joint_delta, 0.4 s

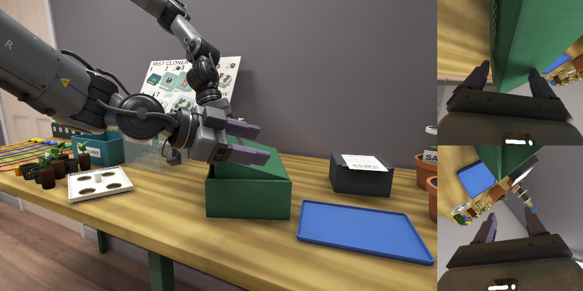R joints -47 25 -26 114 46 6 48, 283 -287 178, 94 -19 -28, 30 82 48, 59. L joints 66 12 -118 96 -27 -20 34, 314 -107 125, 1 -50 -86, 81 -51 30, 85. Torso joints 666. Base. Camera 2 -665 294, 46 86 -24, 88 -48 -2

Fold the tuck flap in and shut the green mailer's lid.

R569630580487330404750500 L497477512459432561542499 B500500500
